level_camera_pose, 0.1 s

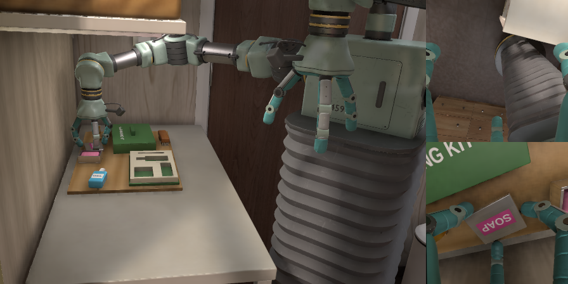R -349 461 1179, 0 100 0, -59 0 -81, 68, tips 0 -41 146, 36 21 147, -36 21 146. L 178 195 629, 0 100 0, -81 0 58, 142, tips 0 82 147, 71 -41 147, -71 -41 147. Base. Camera 488, 2 34 94, 100 -6 0
R413615545500600500441500419068t500500500i500500500m500500500 L545549407500600500419500558142t500500500i500500500m500500500 B500500500

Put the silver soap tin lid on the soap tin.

R413616545499600500441500419058t500506500i495497500m505496500
